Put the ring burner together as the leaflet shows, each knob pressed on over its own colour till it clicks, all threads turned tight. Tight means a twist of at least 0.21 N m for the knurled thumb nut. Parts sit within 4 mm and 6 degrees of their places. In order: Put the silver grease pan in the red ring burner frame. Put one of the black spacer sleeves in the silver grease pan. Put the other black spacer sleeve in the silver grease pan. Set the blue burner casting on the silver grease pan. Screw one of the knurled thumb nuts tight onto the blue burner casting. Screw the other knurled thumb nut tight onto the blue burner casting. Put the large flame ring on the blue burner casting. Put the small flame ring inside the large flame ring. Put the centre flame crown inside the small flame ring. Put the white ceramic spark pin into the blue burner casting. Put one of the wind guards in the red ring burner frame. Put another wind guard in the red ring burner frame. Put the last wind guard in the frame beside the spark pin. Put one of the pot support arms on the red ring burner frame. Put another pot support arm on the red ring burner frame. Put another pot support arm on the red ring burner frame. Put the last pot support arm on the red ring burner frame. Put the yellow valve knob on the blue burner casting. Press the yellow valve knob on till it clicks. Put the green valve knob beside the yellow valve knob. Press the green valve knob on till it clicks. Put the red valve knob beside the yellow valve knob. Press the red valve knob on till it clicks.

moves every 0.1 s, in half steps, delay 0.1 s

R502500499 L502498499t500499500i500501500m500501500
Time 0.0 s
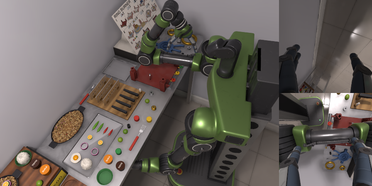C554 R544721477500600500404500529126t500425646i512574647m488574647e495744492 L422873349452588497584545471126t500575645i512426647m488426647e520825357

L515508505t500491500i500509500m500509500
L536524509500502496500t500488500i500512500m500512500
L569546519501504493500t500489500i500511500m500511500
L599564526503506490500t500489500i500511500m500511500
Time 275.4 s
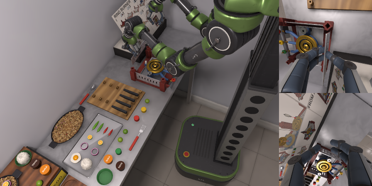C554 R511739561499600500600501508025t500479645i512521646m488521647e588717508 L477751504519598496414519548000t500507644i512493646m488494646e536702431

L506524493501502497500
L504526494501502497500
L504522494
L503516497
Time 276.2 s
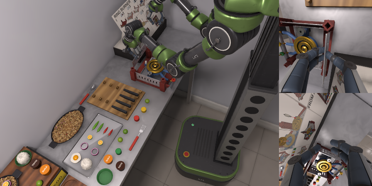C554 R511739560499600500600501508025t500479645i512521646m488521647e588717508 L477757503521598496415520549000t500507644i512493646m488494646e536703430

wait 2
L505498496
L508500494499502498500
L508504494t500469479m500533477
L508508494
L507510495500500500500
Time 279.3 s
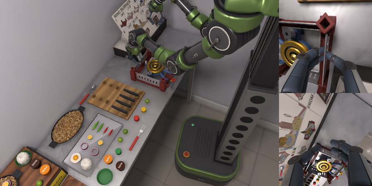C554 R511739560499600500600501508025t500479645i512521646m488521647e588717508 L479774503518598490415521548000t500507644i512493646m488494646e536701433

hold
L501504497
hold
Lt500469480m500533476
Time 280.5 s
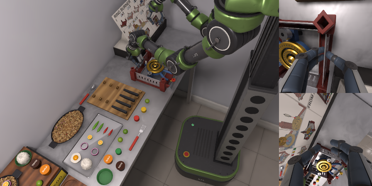C554 R511739560499600500600501508025t500479645i512521646m488521647e588717508 L479775503518598490415521549001t500509644i512491647m488491647e536701433

L498428486500494500500t500514501i500487500m500487500
L494402470501484502500t500510501i500490500m500489500
L482408430500462504500i500494501
L470430389497442508500m500498500
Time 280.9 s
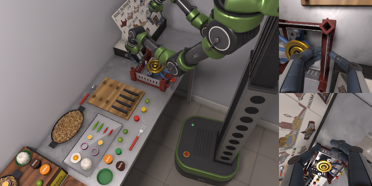C554 R511739561499600500600501508025t500479645i512521646m488521647e588717508 L478766502518598491414520546022t500520645i512481646m488481646e537703431

L460464356495424509500
L454486340495414509500
L451500334497408508500
L452506330497406508500
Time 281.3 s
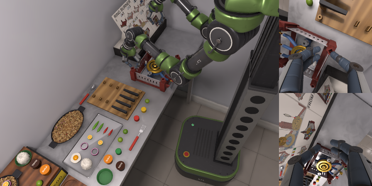C554 R511739560499600500600501508025t500479645i512521646m488521647e588717508 L472758480516599496402516507025t500521645i512479647m488479646e541710418

L452508330496406506500
L451508328498406505500
L449508329497406503500
L449510329498406501500
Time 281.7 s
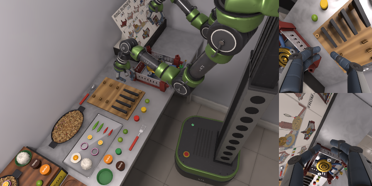C554 R511739560499600500600501508025t500479645i512521646m488521647e588717508 L465759457514599503408514463025t500521645i512479647m488479646e542712410

L452522336498410501500
L457538349499416498500
L467566384499436498500
L478586420500456500500
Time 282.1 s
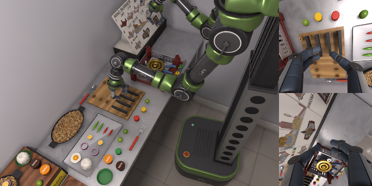C554 R511739560499600500600501508025t500479645i512521646m488521647e588717508 L456763429510599509441514420025t500521645i512479647m488479646e539713402

L489582457
L498560479
L501534493498496501500
hold
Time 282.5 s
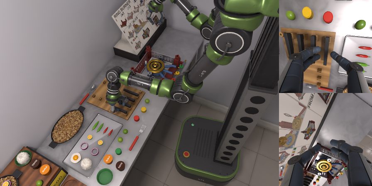C554 R511739560499600500600501508025t500479645i512521646m488521647e588717508 L454774421509599511453514413025t500521645i512479647m488479646e538713401

hold
hold
hold
L504506500t500497500i500505499m500503500
L507516501502500499500t500496500i500505499m500504500
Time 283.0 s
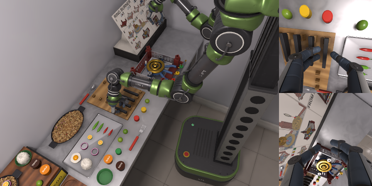C554 R511739560499600500600501508025t500479645i512521646m488521647e588717508 L454777421509599510453513413025t500521645i512479647m488479646e538713401

L507524501i500505500m500504500
L504528500t500496500i500504500m500504500
L502522499t500496500i500504500m500504500
L502512499t500496500i500505500m500504500
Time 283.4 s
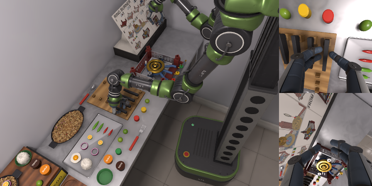C554 R511739560499600500600501508025t500479645i512521646m488521647e588717508 L455780422510599511453514413017t500517645i512484646m488483646e538713401

Lt500496500i500504500m500504500
Lt500496500i500504500m500504500
Lt500501500i500499500m500504500
L502498499t500495498i500504498m500503499
L502488499t500484492i500513494m500512495
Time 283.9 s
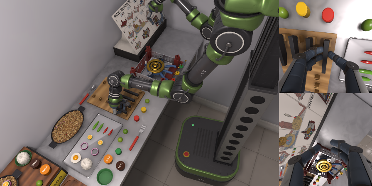C554 R511739560499600500600501508025t500479645i512521646m488521647e588717508 L455781422510599511453514413010t500514645i512487647m488488647e538713401

L502470499t500473485i500522490m500519490
L504436498t500471483i500524489m500522489
L510404503500502500500t500473484m500522489
L529384518500510500500
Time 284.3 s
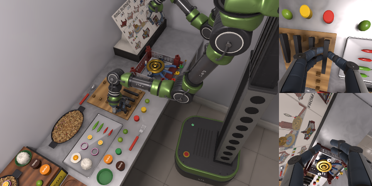C554 R511739560499600500600501508025t500479645i512521646m488521647e588717508 L455774422510599511453514413006t500511644i512489646m488489646e539713401

L553382539500518500500m500522489
L582402562501530502500
L606426580501538502500
L622444592501544502500
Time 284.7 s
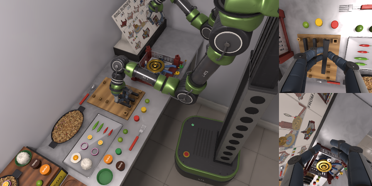C554 R511739560499600500600501508025t500479645i512521646m488521647e588717508 L465758430510599509442513420006t500511644i512489646m488489646e547715401

L631452598501548502500
L631456598503550501500
L634458599502550499500
L634458599502550499500
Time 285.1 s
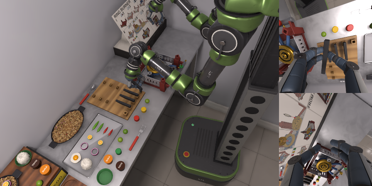C554 R511739560499600500600501508025t500479645i512521646m488521647e588717508 L483751444510599507425512435006t500511644i512489646m488489646e555717400

L632460599502548499500
L631470598504548498500
L625486594504546498500
L600526576504538498500
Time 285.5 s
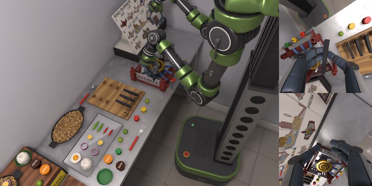C554 R511739560499600500600501508025t500479645i512521646m488521647e588717508 L506745462512599505409513460006t500511644i512489646m488489646e562718400

L571562553502526499500
L540570529502516499500
L520556511
hold
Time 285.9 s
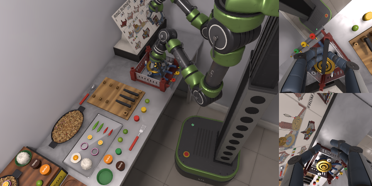C554 R511739560499600500600501508025t500479645i512521646m488521647e588717508 L515753469513599503405513471006t500511644i512489646m488489646e564718399

L504514498
hold
hold
hold
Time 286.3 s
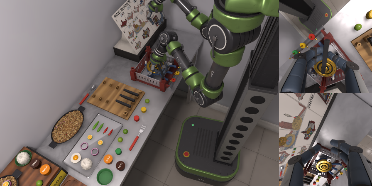C554 R511739560499600500600501508025t500479645i512521646m488521647e588717508 L515756469513599504405513472006t500511644i512489646m488489646e565718398

L502502499501498497500
L503506501503496497500t500474486i500523488m500523488
L503512501
L502516499501498497500
L501516497
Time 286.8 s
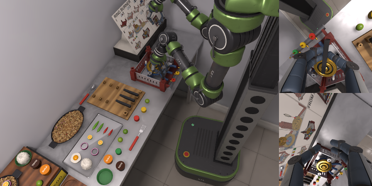C554 R511739560499600500600501508025t500479645i512521646m488521647e588717508 L515758470514599505406515471006t500511644i512489646m488489646e565718398

L501514497
hold
hold
hold
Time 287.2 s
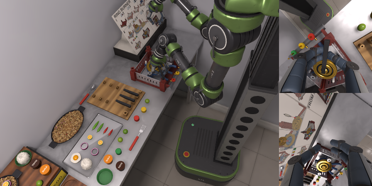C554 R511739560499600500600501508025t500479645i512521646m488521647e588717508 L515760469515599505406516471006t500511644i512489646m488489646e565718398

hold
L501510497503500501500
L501520497503498503500
L501522497
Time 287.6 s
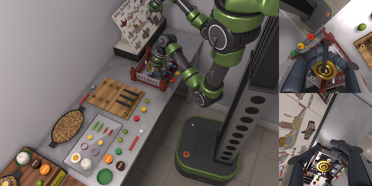C554 R511739560499600500600501508025t500479645i512521646m488521647e588717508 L515761469514599505406515470006t500512644i512489646m488489646e565718397

L502516499
L502508499
hold
hold
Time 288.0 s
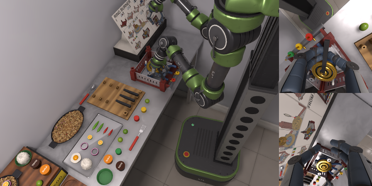C554 R511739560499600500600501508025t500479645i512521646m488521647e588717508 L515763469514599506406515470006t500511644i512489646m488489646e565718396

L501504497t500480490i500518492m500518491
Lt500493498i500506498m500506498
L501504497502502499500t500501500i500499500m500499500
L501500497t500502500i500498500m500498500
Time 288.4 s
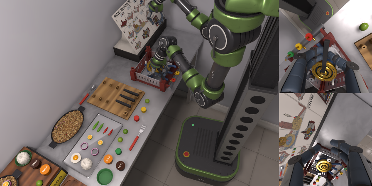C554 R511739560499600500600501508025t500479645i512521646m488521647e588717508 L515763469514599506406515470008t500512644i512488646m488487646e565718396

L501486497t500503500i500497500m500497500
L498466494500498500500t500504500i500497500m500496500
L477442481497490499500t500508500i500493500m500493500
L448430463494478496500t500506501
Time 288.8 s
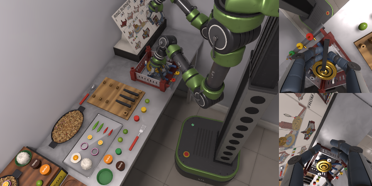C554 R511739560499600500600501508025t500479645i512521646m488521647e588717508 L514759469514599506406515469016t500517644i512484646m488483646e565718397

L413454441492466490500
L386488422488454487500t500502501
L368518410485448485500
L361532404483446485500
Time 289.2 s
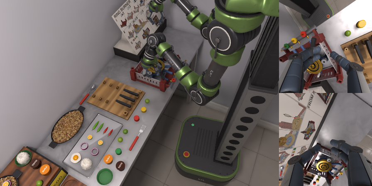C554 R511739560498600500600501508025t500479645i512521646m488521647e588717508 L498755458519598505416519449025t500521645i512479646m488479646e558717402

L358536401481446486500
L358538401480444489500
L359538400480444489500
L364544405478446489500
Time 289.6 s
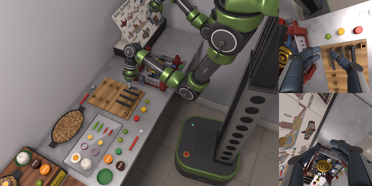C554 R511739560498600500600501508025t500479645i512521646m488521647e588717508 L476761443526597502437519425025t500522645i512479646m488479646e544713407

L385562420481456491500
L414580438484468493500
L450574462490480497500
L477556481
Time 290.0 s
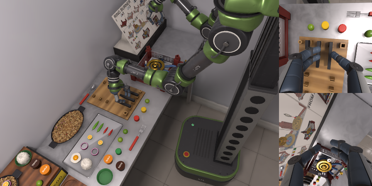C554 R511739560499600500600501508025t500479645i512521646m488521647e588717508 L461771433531595500454515412025t500522645i512479646m488479646e531708410

L494530492
hold
L501504497501500502500
hold
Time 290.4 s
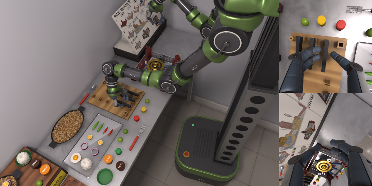C554 R511739560498600500600501508025t500479645i512521646m488521647e588717508 L459776431530595499457513411025t500522645i512479646m488479646e527706410

hold
hold
L504508500t500496500i500503500m500504500
L507516501t500495500i500504500m500505500
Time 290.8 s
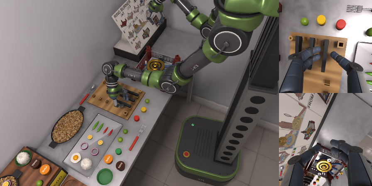C554 R511739560499600500600501508025t500479645i512521646m488521647e588717508 L459776431530595499456513411025t500522645i512479646m488479646e527706410

L509524501t500495500i500504500
L506526500t500495500i500504500m500505500
L504520498t500495500i500504500m500505500
Lt500495500i500504500m500505500
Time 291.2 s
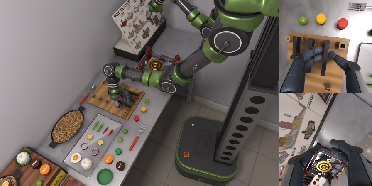C554 R511739560499600500600501508025t500479645i512521646m488521647e588717508 L460780432530595499456513411014t500516646i512484646m488485647e527706410

Lt500495500i500504500m500505500
L502500499t500501500i500504500m500501500
Lt500498499i500501500
L502498499t500487494i500508497m500510496
L502486499t500476487i500516492m500518491
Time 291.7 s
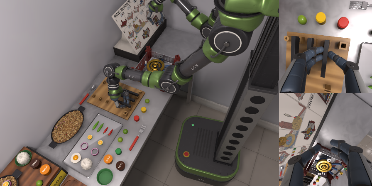C554 R511739560499600500600501508025t500479645i512521646m488521647e588717508 L460781432530595499456513411009t500513645i512487647m488487647e526706411

L502468499t500469481i500523488m500524487
L503432501500498500500t500471483m500524488
L504402509499494503500t500472484
L501388539500482511500t500473484
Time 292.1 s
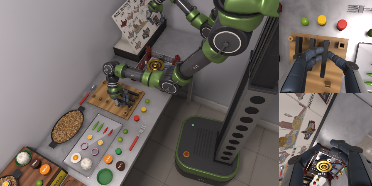C554 R511739560499600500600501508025t500479645i512521646m488521647e588717508 L460775432530595500457513411006t500511644i512488646m488488646e527706410

L497394572501466523500
L488422613507452534500
L480452640515444541500
L478472658524436542500
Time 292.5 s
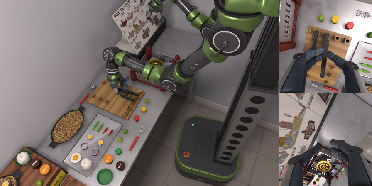C554 R511739560499600500600501508025t500479645i512521646m488521647e588717508 L458760447514599507476510404006t500511644i512488646m488488646e528705415

L483478665533430538500
L496478668540422529500
L508474667545416520500
L525472661549408508500
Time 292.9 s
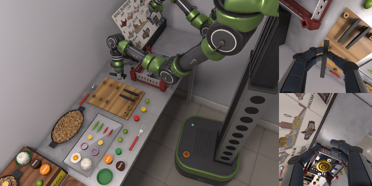C554 R511739560499600500600501508025t500479645i512521646m488521647e588717508 L455757475488596526512527404006t500511644i512488646m488488646e527702423

L539468653549402497500
L554466638543396484500
L569462625538394471500
L589462611530394462500
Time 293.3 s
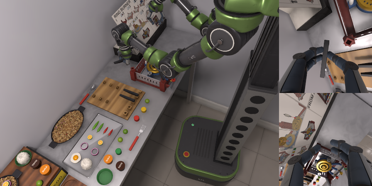C554 R511739560499600500600501508025t500479645i512521646m488521647e588717508 L461752498474589537559545434006t500511644i512488646m488488646e528699429

L607460597520396455500
L629460581507398449500
L644462571496402448500
L644472573494404455500
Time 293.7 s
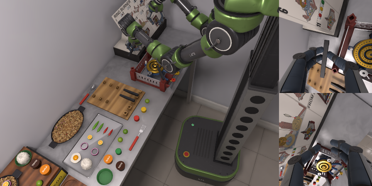C554 R511739560499600500600501508025t500479645i512521646m488521647e588717508 L476746512475592531591533475006t500511644i512488646m488488646e530698433

L632488580496406465500
L599528574502422478500
L564564560506442489500
L532572535507466495500
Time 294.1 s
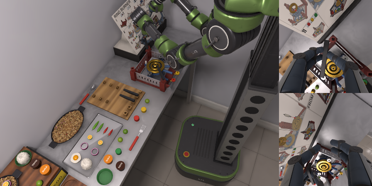C554 R511739561499600500600501508025t500479645i512521646m488521647e588717508 L496748525480596518596515524006t500511644i512488646m488488646e538699438

L513558516
L503534503
hold
hold
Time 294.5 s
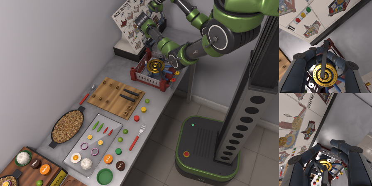C554 R511739560499600500600501508025t500479645i512521646m488521647e588717508 L498756528479596518594514531006t500511644i512488646m488488646e539699438

hold
hold
L502500499493498499500t500474485i500523488m500524487
L503502501488496496500
L503504503486496497500
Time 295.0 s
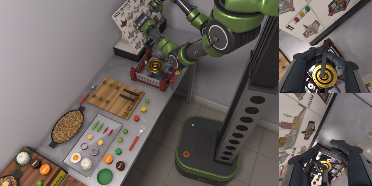C554 R511739560499600500600501508025t500479645i512521646m488521647e588717508 L498756528480596517594514531006t500511644i512488646m488488646e538698440

L503506501488496498500
L502510499
L503514497
L503514497
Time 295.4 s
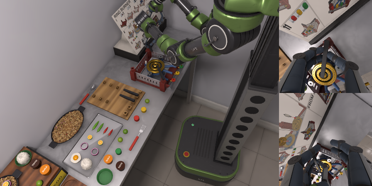C554 R511739561499600500600501508025t500479645i512521646m488521647e588717508 L498758528480597511593515532006t500511644i512488646m488488646e537696442

L501512497
hold
hold
hold
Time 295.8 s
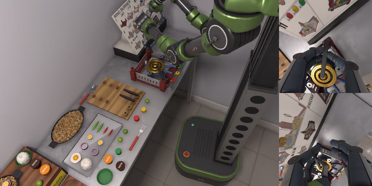C554 R511739560499600500600501508025t500479645i512521646m488521647e588717508 L498760528480598511593515532006t500511644i512488646m488488646e537696443

hold
hold
L503506497501500502500
L503516497500500504500
L503520497
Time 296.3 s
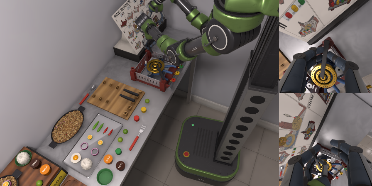C554 R511739560499600500600501508025t500479645i512521646m488521647e588717508 L498761528480597511593515532005t500511644i512488646m488488646e537696442

L501516497500500504500
hold
L501504497501500502500
hold
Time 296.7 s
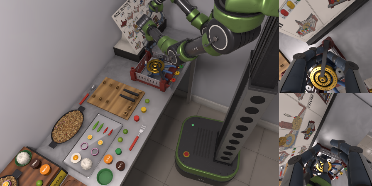C554 R511739560499600500600501508025t500479645i512521646m488521647e588717508 L498763528478597511593518532005t500511644i512488645m488488646e538696442

hold
hold
Lt500486494i500512495m500513495
Lt500500501i500501500m500501500
Lt500502500i500499500m500499500
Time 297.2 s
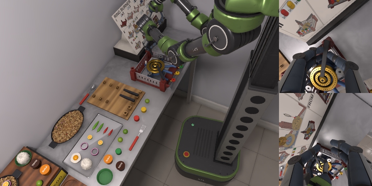C554 R511739560499600500600501508025t500479645i512521646m488521647e588717508 L498763528478597511593518532006t500511644i512488646m488488646e538696442

Lt500503500i500498500m500498500
L501488497t500503499i500497499m500497499
L501470491t500508500i500492500m500492500
L496450458501488497500t500517501i500484501m500485500
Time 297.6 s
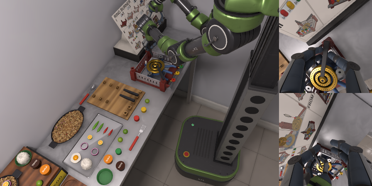C554 R511739561499600500600501508025t500479645i512521646m488521647e588717508 L498762528478597511593518532015t500516644i512484645m488484646e538696442

R501498491 L490444418504476494500t500515501i500487501
R492504471502494499500 L484454377504462490500
R481512443502488499500 L482470352506454489500i500496500
R466522408503478497500 L479482338505450487500
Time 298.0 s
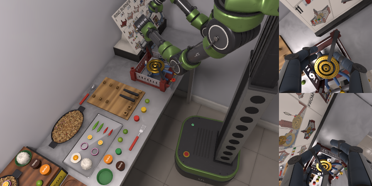C554 R510740557499600501599501510025t500479645i512521646m488521647e589717506 L496755513480598510587513548042t500530645i512471647m488471647e542706429

R453530381503472497500 L478488332505448487500
R448534363503468497500 L478490330505446487500
R445538356503466497500 L478490330504446488500
R446538353503464497500 L478490332502446488500
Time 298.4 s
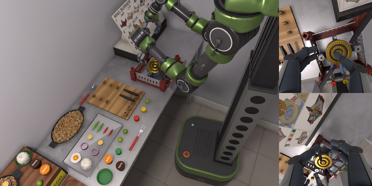C554 R503744541501600502597499524025t500479645i512521646m488521647e590717503 L493753490484598508573506568043t500531645i512470647m488470647e547713414

R444538352503464497500 L478490332502446488500
R444538352503464497500 L479490333502446488500
R444538352503464497500 L478490332500444489500
R444538352502464495500 L478490332500444489500
